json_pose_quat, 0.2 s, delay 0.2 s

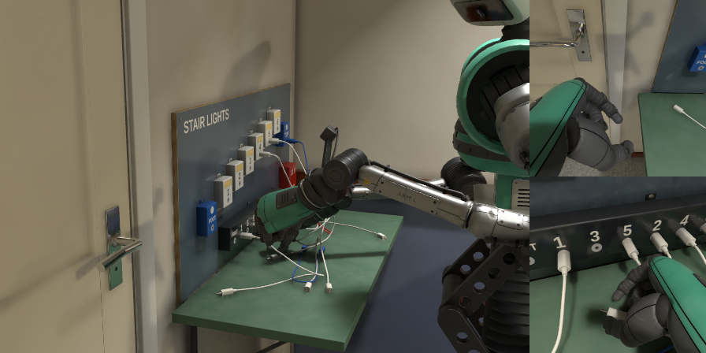R 545 -142 833, 34 48 -81, 82 -58 0, 12, tips 15 28 124, 15 66 125, 6 43 74, -10 40 66, -21 39 60. L 404 313 1031, 16 -57 -81, -96 -28 0, 14, tips 15 -26 124, 15 -67 126, 7 -43 74, -10 -40 66, -21 -39 60. Base. Camera 102 1349 1389, 29 -93 -23, -95 -30 1
{"right": {"position": [0.545, -0.142, 0.833], "rotation": [0.139, -0.845, -0.437, -0.274], "gripper": 0.012, "thumb": [0.015, 0.028, 0.124], "index": [0.015, 0.066, 0.125], "middle": [0.006, 0.043, 0.074], "ring": [-0.010, 0.040, 0.066], "little": [-0.021, 0.039, 0.060]}, "left": {"position": [0.404, 0.313, 1.031], "rotation": [0.188, 0.761, -0.569, 0.247], "gripper": 0.014, "thumb": [0.015, -0.026, 0.124], "index": [0.015, -0.067, 0.126], "middle": [0.007, -0.043, 0.074], "ring": [-0.010, -0.040, 0.066], "little": [-0.021, -0.039, 0.060]}, "base": [0.000, 0.000, 0.000]}

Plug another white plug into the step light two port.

{"right": {"position": [0.542, -0.149, 0.813], "rotation": [0.139, -0.846, -0.436, -0.275]}, "left": {"middle": [0.006, -0.044, 0.074], "little": [-0.021, -0.039, 0.059]}}
